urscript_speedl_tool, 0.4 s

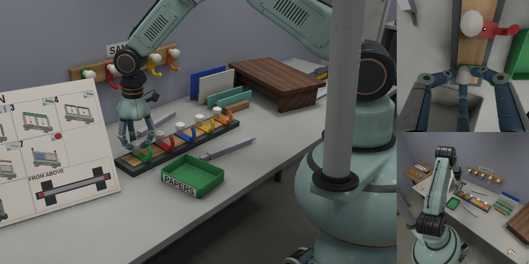R -162 594 1044, 1 100 0, 38 0 -92, 29, tips 0 -21 147, 23 13 146, -17 10 147. Base. Camera 662, 2 47 88, 100 -4 0

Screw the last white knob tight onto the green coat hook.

speedl(in_tool([-0.001, 0.000, 0.001, 0.00, 0.00, 1.93]), a=5)
rq_move(236)
set_thumb([0.000, 0.036, -0.017])
set_index([-0.040, -0.024, -0.021])
set_middle([0.032, -0.021, -0.021])
set_base([0.000, 0.000, 0.000])
